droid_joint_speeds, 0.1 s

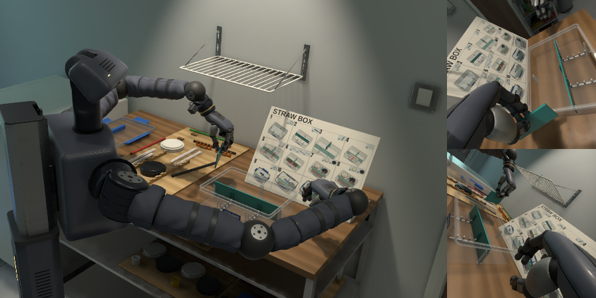R joints 70 37 -51 47 125 -82 -78, 657 -227 916, 9 49 -87, 14 86 50, 26, tips 15 26 124, 24 67 125, 6 67 125, -10 40 66, -22 39 59. L joints 98 53 -89 106 88 -60 14, 554 164 949, 0 0 -100, -76 65 0, 0, tips 15 -38 123, 24 -52 125, 5 -52 125, -10 -42 56, -22 -42 51. Torso joints 579. Base. Camera -247 -1222 1705, 46 78 -43, 87 -48 6

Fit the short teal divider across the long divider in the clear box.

[-0.03, -0.01, 0.00, -0.02, 0.00, 0.01, -0.03, 0.72, 0.000, 0.000, 0.000, 0.000, 0.000, 0.000, 0.000, 0.000, 0.000, 0.000, 0.000, 0.000, 0.000, 0.000, 0.000, -0.15, -0.66, 0.10, -0.51, 0.19, 0.02, -0.45, 1.00, 0.000, 0.000, 0.000, 0.000, 0.000, 0.000, 0.000, 0.000, 0.000, 0.000, 0.000, 0.000, 0.000, 0.000, 0.000, 0.020, 0.000, 0.000, 0.00]
